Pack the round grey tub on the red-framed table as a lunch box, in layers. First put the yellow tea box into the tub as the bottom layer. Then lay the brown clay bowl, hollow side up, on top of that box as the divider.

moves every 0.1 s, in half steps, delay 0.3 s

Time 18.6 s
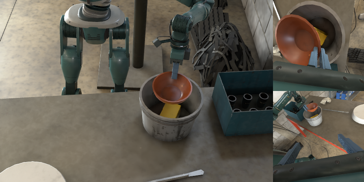C546 R422703580564559451437505422110e329720603 L542759520495597475519526595008e574729599

L499498498498500501500
L499502498
L500526500
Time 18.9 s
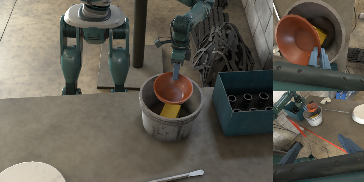C546 R422703580564559451437505422110e330720603 L543760520495597475519526595008e575729599

L498554501500502500500
L500580500
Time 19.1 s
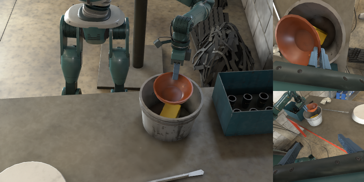C546 R422703580564559451437505422110e330720603 L543760520495597475519526595008e575729599

L502592499
L501582502
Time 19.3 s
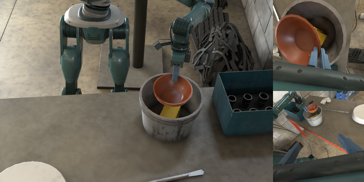C546 R422703580564559451437505422110e330720603 L543764520495597475519526595008e575730600

L501562502
L500538500
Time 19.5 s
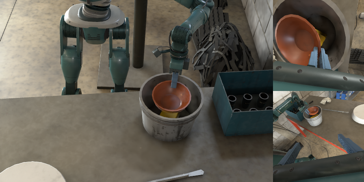C546 R422703580564559451437505422110e330720603 L542774520495597475520525595008e575732601

L500522500
L500510500
